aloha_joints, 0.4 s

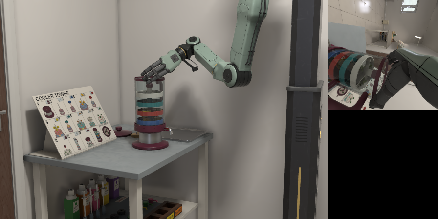R joints 39 10 106 65 -101 -134, 573 -120 320, 81 12 -57, -14 99 0, 115, tips 20 -21 143, 27 132 146, 5 132 148, -16 125 146. Torso joints 833. Camera -238 1842 548, 35 -92 -17, -93 -36 -1
[0.673, 0.167, 1.856, 1.135, -1.762, -2.337, 1.00, 0.020, -0.021, 0.143, 0.027, 0.132, 0.146, 0.005, 0.132, 0.148, -0.016, 0.125, 0.146, 0.833]

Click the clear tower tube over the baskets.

[0.668, 0.164, 1.868, 1.131, -1.763, -2.327, 1.00, 0.017, -0.005, 0.146, 0.026, 0.110, 0.151, 0.006, 0.118, 0.150, -0.016, 0.125, 0.146, 0.833]
